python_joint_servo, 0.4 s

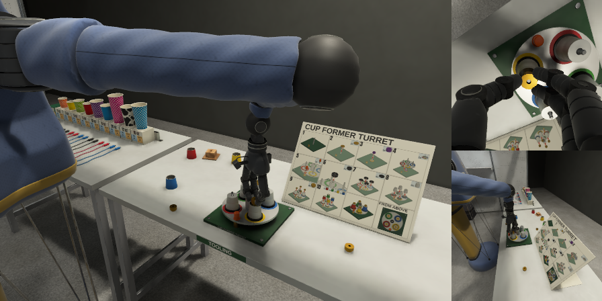R joints 88 73 -108 117 -73 -9 76, 571 -488 123, 0 0 -100, 54 84 0, 15, tips 0 -19 176, 15 18 178, -15 19 178. Torso joints 847. Base. Camera -248 -944 710, 75 53 -40, 57 -82 -2
arm.servo_j([1.537, 1.268, -1.877, 2.046, -1.272, -0.165, 1.327])
arm.gripper.move(0.015)
arm.move_thumb(0.000, -0.019, 0.176)
arm.move_index(0.015, 0.018, 0.178)
arm.move_middle(-0.015, 0.019, 0.178)
torso.move(0.847)
base.move(0.000, 0.000, 0.000)

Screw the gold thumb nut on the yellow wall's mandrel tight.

arm.servo_j([1.522, 1.267, -1.858, 2.053, -1.281, -0.169, 2.123])
arm.gripper.move(0.000)
arm.move_thumb(0.000, 0.010, 0.161)
arm.move_index(0.015, -0.005, 0.168)
arm.move_middle(-0.015, -0.006, 0.167)
